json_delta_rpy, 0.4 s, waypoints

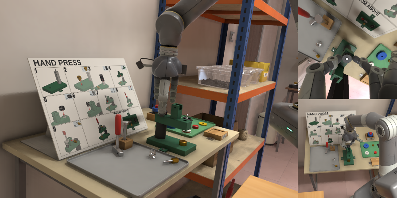R 514 -80 128, 0 0 -100, -2 -100 0, 31, tips 0 -29 176, 30 124 158, 0 26 178, -30 117 163. Camera 508 816 343, 6 -98 -21, -99 -8 9

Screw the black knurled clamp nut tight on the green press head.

{"arm": {"position": {"x": -1.2, "y": -0.6, "z": -0.3}, "rotation": {"roll": -0.1, "pitch": 0.0, "yaw": -7.3}, "grip": 0.09, "thumb": {"thumb_x": 0.0, "thumb_y": 6.2, "thumb_z": -1.6}, "index": {"index_x": 0.0, "index_y": -2.7, "index_z": 2.0}, "middle": {"middle_x": 0.0, "middle_y": -9.3, "middle_z": -2.5}, "ring": {"ring_x": 0.0, "ring_y": 4.4, "ring_z": -3.2}}}
